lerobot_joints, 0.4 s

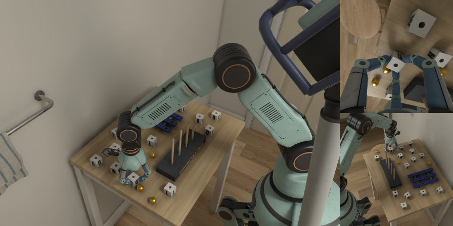R joints -25 27 96 -7 47 133, 454 214 33, 0 0 -100, -24 -97 0, 34, tips 0 -24 146, 22 12 146, -22 12 146. Torso joints 152. Base. Camera 101 727 880, 30 -69 -66, -91 -42 3
{"j1.pos": -24.6, "j2.pos": 27.0, "j3.pos": 95.6, "j4.pos": -6.6, "j5.pos": 47.2, "j6.pos": 132.7, "grip.pos": 24, "thumb_x.pos": 0.0, "thumb_y.pos": -24.4, "thumb_z.pos": 146.1, "index_x.pos": 22.3, "index_y.pos": 11.7, "index_z.pos": 146.3, "middle_x.pos": -22.4, "middle_y.pos": 11.7, "middle_z.pos": 146.3, "t1.pos": 152.0, "forward.pos": 0.0, "left.pos": 0.0, "turn_left.pos": 0.0}

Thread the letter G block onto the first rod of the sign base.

{"j1.pos": -24.7, "j2.pos": 23.1, "j3.pos": 95.4, "j4.pos": -6.2, "j5.pos": 51.3, "j6.pos": 120.7, "grip.pos": 13, "thumb_x.pos": 0.0, "thumb_y.pos": -22.7, "thumb_z.pos": 145.4, "index_x.pos": 17.3, "index_y.pos": 10.8, "index_z.pos": 145.3, "middle_x.pos": -17.4, "middle_y.pos": 10.8, "middle_z.pos": 145.3, "t1.pos": 152.0, "forward.pos": 0.0, "left.pos": 0.0, "turn_left.pos": 0.0}
